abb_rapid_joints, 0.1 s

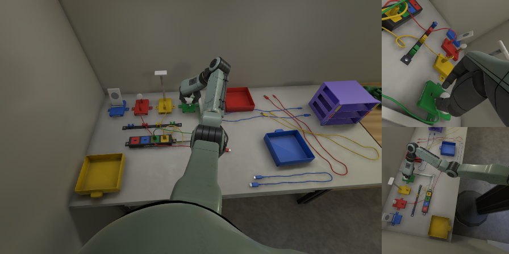R joints 28 53 51 40 -95 -96, 765 -217 71, 24 -6 -97, 34 94 3, 13, tips 20 33 148, 20 78 150, 8 52 90, -14 48 80. Torso joints 546. Base. Head -17 51. Camera 103 -23 720, 59 -18 -78, -29 -96 0
MoveAbsJ [28.3,53.3,50.9,40.4,-95.1,-96.0], vmax, fine, tool0;
g_MoveTo 13.0;
Set_thumb [19.7,33.3,148.4];
Set_index [20.4,78.3,150.0];
Set_middle [8.1,52.5,89.8];
Set_ring [-13.6,47.9,79.8];
Set_torso [546.5];
Set_base [0.0,0.0,0.0];
Set_head [-17.1,51.5];

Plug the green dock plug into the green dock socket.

MoveAbsJ [28.3,48.3,61.1,38.2,-91.3,-85.7], vmax, fine, tool0;
g_MoveTo 11.7;
Set_thumb [19.2,33.6,148.8];
Set_index [20.5,77.0,149.9];
Set_middle [8.0,52.5,88.9];
Set_ring [-13.6,48.9,79.3];
Set_base [0.1,0.0,0.0];
Set_head [-16.9,51.5];
